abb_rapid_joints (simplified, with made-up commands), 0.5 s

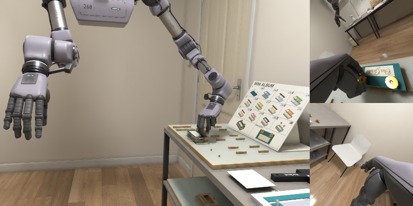R joints 21 -12 73 -14 -58 4, 607 -172 991, 0 0 -100, 100 0 0, 96, tips 15 -12 123, 26 105 124, 5 106 125, -16 106 122, -40 102 103. L joints -22 43 86 85 -53 -84, 268 443 863, 1 1 -100, -52 86 0, 17, tips 14 -31 123, 22 -63 125, 5 -63 125, -12 -43 56, -28 -40 51. Torso joints 749. Base. Camera 1258 -31 1154, -96 23 -15, 23 97 3
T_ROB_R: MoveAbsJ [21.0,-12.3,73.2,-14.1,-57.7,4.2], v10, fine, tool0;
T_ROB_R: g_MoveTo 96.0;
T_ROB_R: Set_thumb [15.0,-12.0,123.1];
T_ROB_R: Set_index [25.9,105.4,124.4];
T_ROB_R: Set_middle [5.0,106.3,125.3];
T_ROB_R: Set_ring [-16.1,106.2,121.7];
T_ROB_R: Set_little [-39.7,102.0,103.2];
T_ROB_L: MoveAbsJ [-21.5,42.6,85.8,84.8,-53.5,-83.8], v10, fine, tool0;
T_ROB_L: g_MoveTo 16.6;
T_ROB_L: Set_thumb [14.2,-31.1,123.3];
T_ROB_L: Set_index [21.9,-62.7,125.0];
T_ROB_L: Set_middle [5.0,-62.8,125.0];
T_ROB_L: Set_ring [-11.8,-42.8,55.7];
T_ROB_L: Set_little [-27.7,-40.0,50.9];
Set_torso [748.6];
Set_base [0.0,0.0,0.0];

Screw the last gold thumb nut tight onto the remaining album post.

T_ROB_R: MoveAbsJ [21.0,-12.3,73.3,-14.0,-57.8,4.2], v10, fine, tool0;
T_ROB_L: MoveAbsJ [1.4,30.4,69.6,57.1,-101.0,-137.2], v300, fine, tool0;
T_ROB_L: g_MoveTo 2.0;
T_ROB_L: Set_thumb [14.4,-43.2,119.6];
T_ROB_L: Set_index [21.4,-56.7,123.3];
T_ROB_L: Set_middle [5.0,-55.7,122.6];
T_ROB_L: Set_ring [-11.6,-42.5,56.0];
T_ROB_L: Set_little [-27.5,-40.0,50.8];
Set_base [0.1,-0.1,0.0];
